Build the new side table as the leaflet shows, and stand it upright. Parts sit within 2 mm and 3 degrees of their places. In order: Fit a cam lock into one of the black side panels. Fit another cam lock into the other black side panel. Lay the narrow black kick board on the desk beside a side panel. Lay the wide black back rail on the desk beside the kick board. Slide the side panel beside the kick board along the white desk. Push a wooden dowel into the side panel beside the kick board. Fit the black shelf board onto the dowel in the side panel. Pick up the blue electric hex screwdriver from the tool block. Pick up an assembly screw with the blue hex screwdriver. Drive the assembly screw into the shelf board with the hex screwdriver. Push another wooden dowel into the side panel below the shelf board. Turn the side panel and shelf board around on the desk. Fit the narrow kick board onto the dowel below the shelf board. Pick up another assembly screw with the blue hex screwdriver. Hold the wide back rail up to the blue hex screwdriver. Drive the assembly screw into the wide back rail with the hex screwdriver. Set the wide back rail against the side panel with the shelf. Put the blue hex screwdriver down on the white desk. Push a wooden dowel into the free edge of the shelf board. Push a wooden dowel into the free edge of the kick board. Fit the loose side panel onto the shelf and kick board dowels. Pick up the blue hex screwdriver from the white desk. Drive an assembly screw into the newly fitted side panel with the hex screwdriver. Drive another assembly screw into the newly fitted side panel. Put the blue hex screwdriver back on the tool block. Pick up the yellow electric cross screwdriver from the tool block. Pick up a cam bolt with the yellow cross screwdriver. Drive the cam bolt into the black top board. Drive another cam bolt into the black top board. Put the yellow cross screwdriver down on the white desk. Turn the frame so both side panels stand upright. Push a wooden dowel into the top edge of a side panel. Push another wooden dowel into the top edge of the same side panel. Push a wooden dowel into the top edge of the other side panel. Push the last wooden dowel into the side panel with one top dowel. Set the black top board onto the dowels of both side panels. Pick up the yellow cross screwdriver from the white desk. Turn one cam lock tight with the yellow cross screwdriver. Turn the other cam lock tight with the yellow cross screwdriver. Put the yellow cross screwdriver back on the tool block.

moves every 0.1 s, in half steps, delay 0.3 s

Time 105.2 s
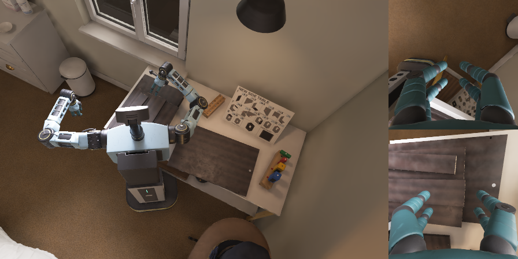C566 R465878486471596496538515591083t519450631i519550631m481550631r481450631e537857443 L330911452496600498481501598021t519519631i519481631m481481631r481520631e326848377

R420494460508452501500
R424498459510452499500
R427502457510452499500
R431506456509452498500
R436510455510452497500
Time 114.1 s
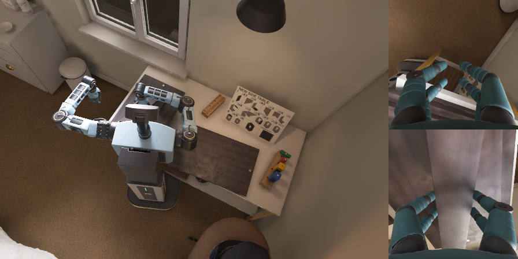C566 R447901462500600500428500569059t519464630i519540631m481539631r481464631e520854438 L363911481496600499504501600021t519519631i519481631m481481631r481520631e341848409

B506481419
B505482423
B505484429
B505486437
B504488446
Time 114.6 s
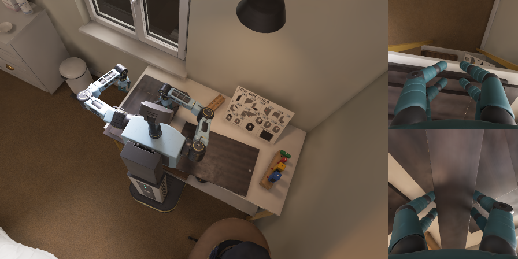C566 R487901462500600500451500587059t519464630i519540631m481539631r481464631e550854419 L411911505496600500533501594021t519519631i519481631m481481631r481520631e369848443

B503490457
B503493468
B502495480
hold
hold
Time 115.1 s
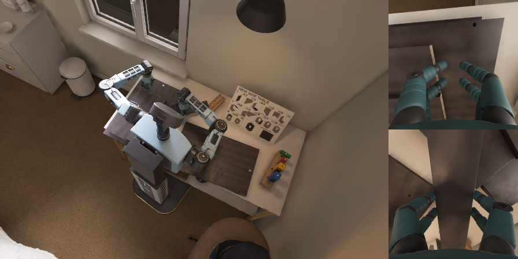C566 R515901456500600500470500596059t519464630i519540631m481539631r481464631e567854400 L450911514496600501552501585021t519519631i519481631m481481631r481520631e395848461

hold
hold
R503498497
hold
hold
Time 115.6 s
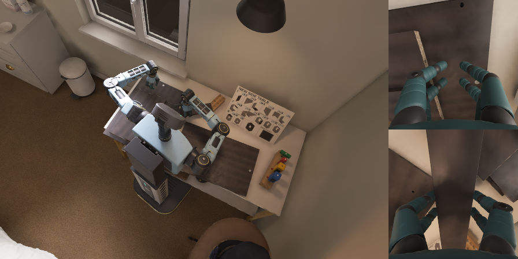C566 R519901454500600500474500597059t519464630i519540631m481539631r481464631e569854396 L456911514496600501555501583021t519519631i519481631m481481631r481520631e400848464

hold
R517498483500504500500
R538500468500510500500
R564504449500516500500
R583506433500520500500
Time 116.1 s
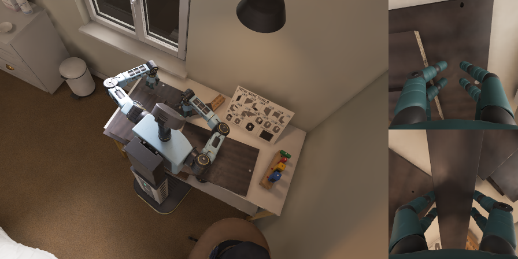C566 R519901454500600500474500597059t519464630i519540631m481539631r481464631e569854396 L456911514496600501555501583021t519519631i519481631m481481631r481520631e400848464

R595508423500522500500
R602508417500524500500
R606508414498526501500e576516400
R607510413497528500500e569510395
R607510413497528500500e562504390
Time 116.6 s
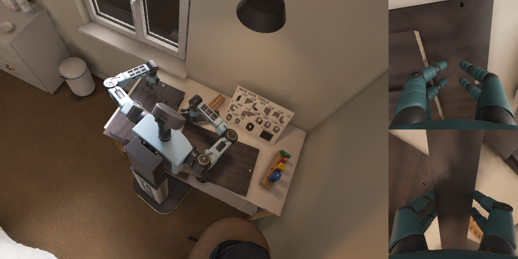C566 R533902443500600501486499599059t519464630i519540631m481539631r481464631e581856387 L456911514496600501555501583021t519519631i519481631m481481631r481520631e400848464

R607510413497526500500e555496386
R607508413499526498500
R607508413499526498500
R607510413499526498500
R607510413497526500500
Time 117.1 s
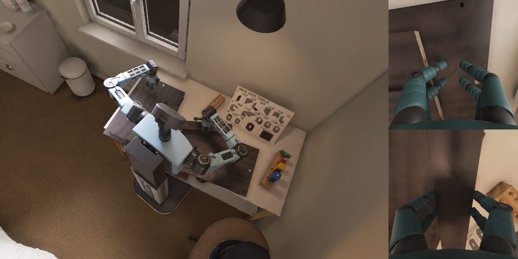C566 R555904426499600501504499600059t519464630i519540631m481539631r481464631e596857365 L456911514496600501555501583021t519519631i519481631m481481631r481520631e400848464

R607510413497526500500
R606508414497526500500
R598508421499526498500
R587508430499522498500
R564518446500516500500
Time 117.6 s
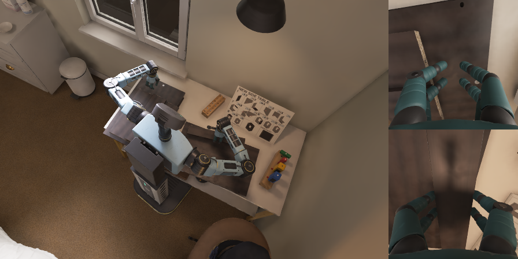C566 R577907409500600500523500597059t519464630i519540631m481539631r481464631e603854339 L456911514496600501555501583021t519519631i519481631m481481631r481520631e400848464

R544530463500512500500
R522542479
R509548489
R502550496
R499548498
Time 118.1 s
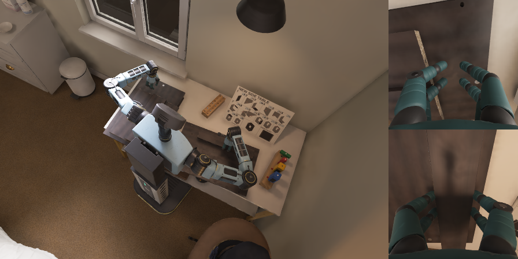C566 R591910398499600500535500594059t519464630i519540631m481539631r481464631e602848322 L456911514496600501555501583021t519519631i519481631m481481631r481520631e400848464

R499534498
hold
hold
hold
hold
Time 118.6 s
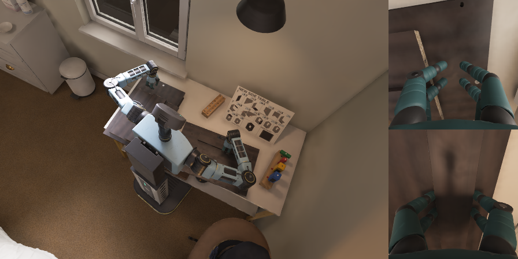C566 R593920397500600500536500593059t519464630i519540631m481539631r481464631e601851322 L456911514496600501555501583021t519519631i519481631m481481631r481520631e400848464

R499500498
R499504498
R499508498
R499510498
R499510498
R497510500
R497508500t500541485
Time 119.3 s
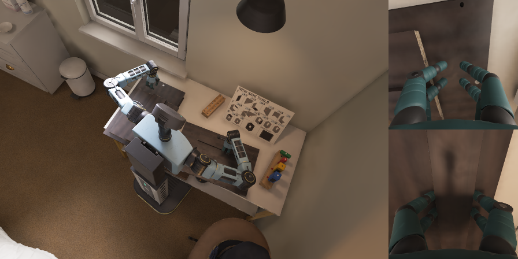C566 R593922397500600500536500593059t519464630i519540631m481539631r481464631e601851322 L456911514496600501555501583021t519519631i519481631m481481631r481520631e400848464

R499498498m500438464
Rm500438462
hold
hold
hold
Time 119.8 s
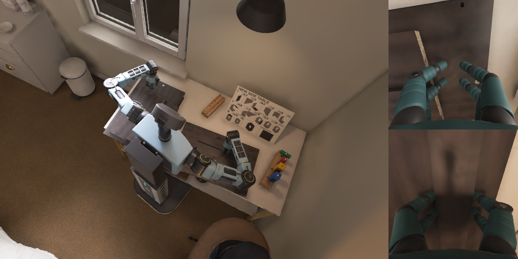C566 R592923397500600500536500593059t519464630i519540631m481539631r481464631e601852322 L456911514496600502555501583021t519519631i519481631m481481631r481520631e400848464

hold
Rt500530492i500453483m500450479r500547481
Rt500509499i500485499m500484498r500515498
R500496500t500499500i500501500m500501500r500499500
R500494500t500497500i500503500m500503500r500497500
R500490500t500494500i500505500m500505500r500494500
R499482498t500487500i500512500m500512500r500487500
R497470497t500488500i500509500m500509500
R499454496t500494500i500504500m500504500r500493500
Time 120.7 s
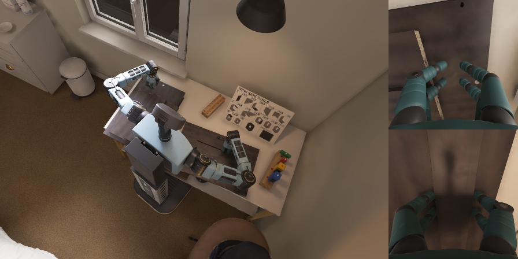C566 R592923397500600500536500593065t519461630i519542631m481542631r481461631e601852322 L456911514496600501555501583021t519519631i519481631m481481631r481520631e400848464

R500438497r500498500
R502430499
R499446498
Ri500499500
hold
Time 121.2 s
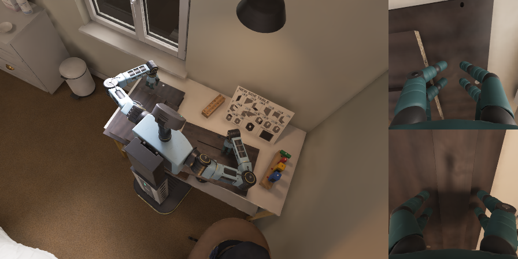C566 R592916397500600500536500593085t519449631i519551631m481550631r481449631e601850321 L456911514496600501555501583021t519519631i519481631m481481631r481520631e400848464

hold
hold
R499498498 L499496498
R499492498e500492503 L499490498e501494502
R499482498e501482502 L499482498e501484502
R500470497e501470502 L500470497e501472502
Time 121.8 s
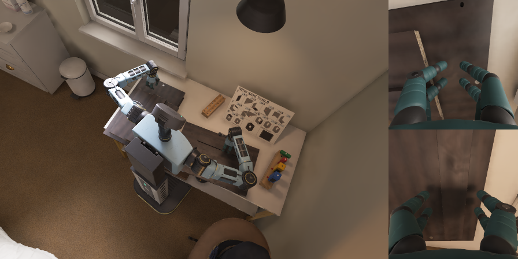C566 R592909397500600500536500593085t519450631i519550631m481550631r481449631e602848321 L456911514496600501555501583021t519519631i519481631m481481631r481520631e400848464

R500460497e501464502 L500460497e503464500
R500450497e500454503 L500448497e501456502
R500440497e500450503 L499438498e500452500
R499442498e500450503 L499442498e500450500
R499442498e500448503 L499442498e501450502
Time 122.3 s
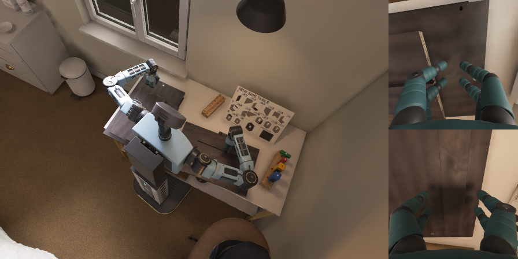C566 R592904397500600500536500593085t519450631i519550631m481550631r481449631e602844321 L456906514496600502555501583021t519519631i519481631m481481631r481520631e400844464

R499446498e500448503 L500446497e501450502
R502448499e500448503 L500448497e503452500
R500446497e500446503 L500446497e501448502
R500448497e500448503 L499446498e501450502
R499448498e501450502 L499446498e501450502
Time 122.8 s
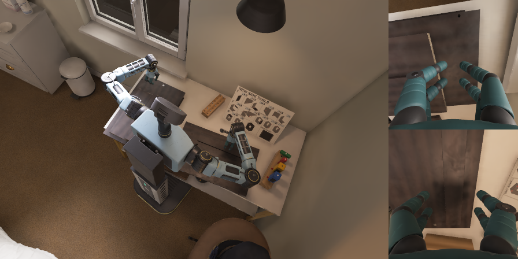C566 R592892397500600500536500593085t519450631i519550631m481550631r481449631e602833321 L456894514496600501555501583021t519519631i519481631m481481631r481520631e400833464

R499452498e500454503 L499452498e501456502
R499452498e500454503 L499452498e503456500
R499448498e500450503 L499448498e503452500
R500444497e500446503 L500444497e501446502
R500446497e501448502 L500446497e501448502
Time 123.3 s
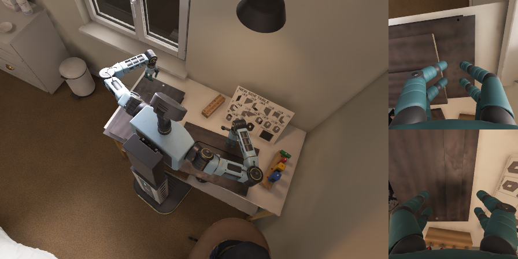C566 R592882397500600500536500593085t519450631i519550631m481550631r481449631e602823321 L456884514496600501555501583021t519519631i519481631m481481631r481520631e400823464

R500452497e501454502 L500452497e501454502
R499458498e500458503 L499456498e502460499
R499452498e500454503 L499452498e502456499
R499446498e500448503 L499446498e503450500
R500442497e501444502 L497442497e503444500
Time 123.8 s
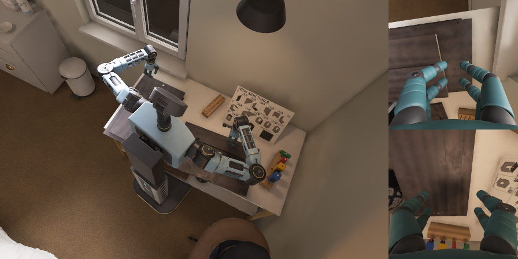C566 R592872397500600500536500593085t519450631i519550631m481550631r481449631e602812321 L456874514496600502555501583021t519519631i519481631m481481631r481520631e400812464

R500444497e501444502 L499444496e501446502
R500450497e501450502 L499448496e501452502
R499456498e500456503 L500454497e503458500
R499452498e500454503 L499450498e503456500
R499448498e500448503 L499448498e503450500
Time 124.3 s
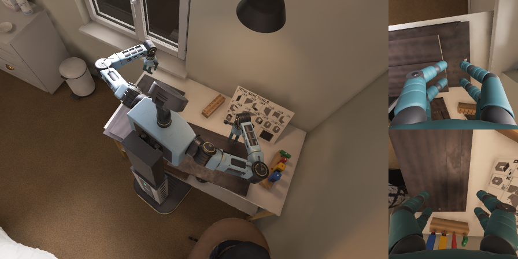C566 R593861397500600500536500593085t519450631i519550631m481550631r481449631e602802321 L456863514496600502555501583021t519519631i519481631m481481631r481520631e400802464

R500442497e501442502 L499442498e501446502
R500446497e501448502 L499446498e501450502
R500450497e501454502 L500450497e501454502
R499456498e500458503 L499456496e503460500
R499456498e500454503 L500454497e503456500
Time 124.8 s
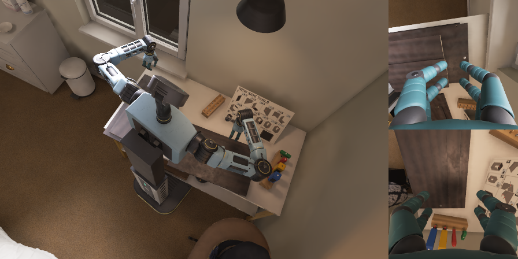C566 R592851397500600500536500593085t519450631i519550631m481550631r481449631e602791321 L456853514496600501555501583021t519519631i519481631m481481631r481520631e400792464

R499458498e500452503 L499456498e503454500
R499464496e500456503 L499462498e503458500
R499474496e500468503 L499472498e503470500
R500484497
R499492498
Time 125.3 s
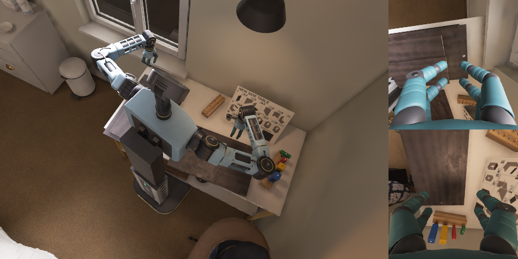C566 R592841397500600500536500593085t519450631i519550631m481550631r481449631e602782321 L456844514496600501555501583021t519519631i519481631m481481631r481520631e400782464

hold
hold
Lt500503501i500497501m500497501r500502501
Lt500521503i500479503m500479503r500520503
Lt500549498i500451498m500452498r500548498
Lt500560487i500435485m500436485r500564485
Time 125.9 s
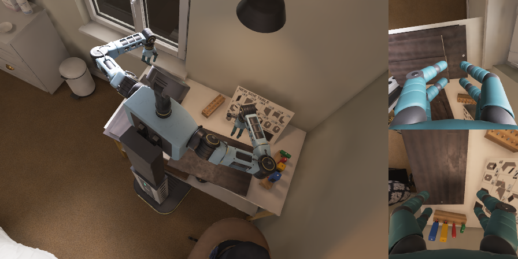C566 R592839397500600500536500593085t519450631i519550631m481550631r481449631e602778321 L456841514496600501555501583021t519519631i519481631m481481631r481520631e400778464

Lt500551480i500444478m500444478r500556478
Lt500530483m500466481r500534481
hold
hold
hold
